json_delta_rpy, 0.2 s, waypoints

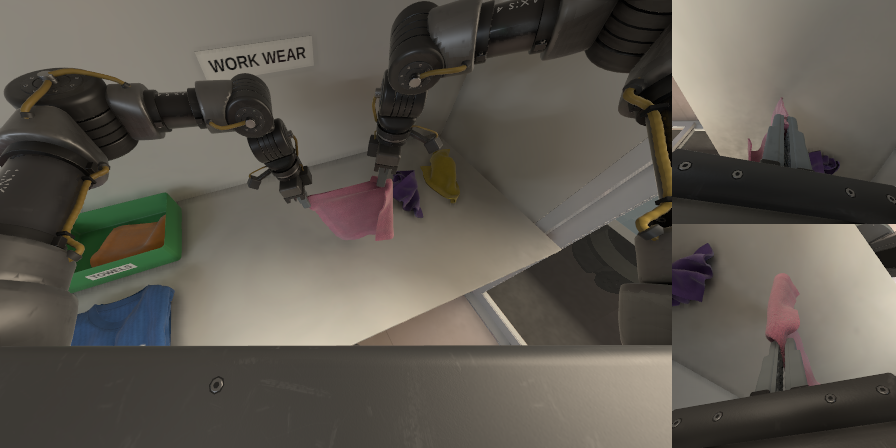R 530 -116 339, 0 1 -100, -97 23 0, 5. L 524 83 259, 2 -24 -97, 100 10 0, 3. Base. Head 0 56. Camera 122 -1 746, 56 0 -83, 0 -100 0

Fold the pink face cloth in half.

{"right": {"position": {"x": -0.3, "y": 2.3, "z": -1.7}, "rotation": {"roll": -0.2, "pitch": 0.1, "yaw": 7.2}}, "left": {"position": {"x": 2.6, "y": 14.2, "z": 37.4}, "rotation": {"roll": 4.0, "pitch": 0.6, "yaw": -2.0}, "grip": 0.00}}
